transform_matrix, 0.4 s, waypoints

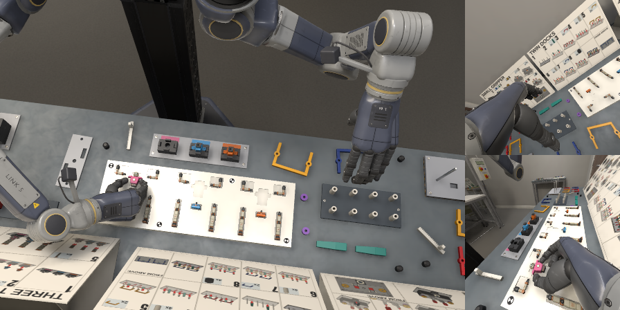R 363 19 34, -67 -1 -74, 0 100 0, 16, tips 16 24 124, 15 66 125, 6 43 74, -10 41 66, -21 40 59. L 309 480 280, 0 0 -100, -100 0 0, 96, tips 15 12 123, 21 -106 124, 4 -106 125, -13 -107 122, -28 -104 102. Base. Camera 628 273 1006, -36 -2 -93, -12 99 2
right matrix: -0.741 -0.005 -0.671 0.363 -0.002 1.000 -0.005 0.019 0.671 -0.003 -0.741 0.034; gripper: 0.016; thumb: 0.016 0.024 0.124; index: 0.015 0.066 0.125; middle: 0.006 0.043 0.074; ring: -0.010 0.041 0.066; little: -0.021 0.040 0.059
left matrix: 0.000 -1.000 -0.002 0.309 -1.000 0.000 -0.002 0.480 0.002 0.002 -1.000 0.280; gripper: 0.096; thumb: 0.015 0.012 0.123; index: 0.021 -0.106 0.124; middle: 0.004 -0.106 0.125; ring: -0.013 -0.107 0.122; little: -0.028 -0.104 0.102
base: 0.000 0.000 0.000

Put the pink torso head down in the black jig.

right matrix: -0.741 -0.004 -0.671 0.364 -0.002 1.000 -0.005 0.019 0.671 -0.002 -0.741 0.035; gripper: 0.013; thumb: 0.015 0.024 0.124; index: 0.016 0.058 0.125
left matrix: 0.000 -1.000 -0.001 0.309 -1.000 0.000 -0.001 0.480 0.001 0.001 -1.000 0.281
